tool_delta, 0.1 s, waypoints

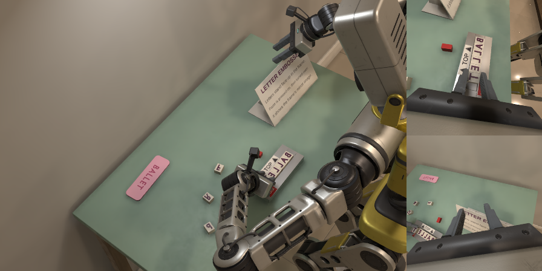R 116 1222 1206, -70 71 7, 11 0 99, 44. L 60 1396 868, 42 73 54, 78 0 -62, 27. Base. Camera 1445, -7 80 59, 100 9 0

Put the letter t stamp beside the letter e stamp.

R500500500500500500500 L495500508501500499495 B500500500
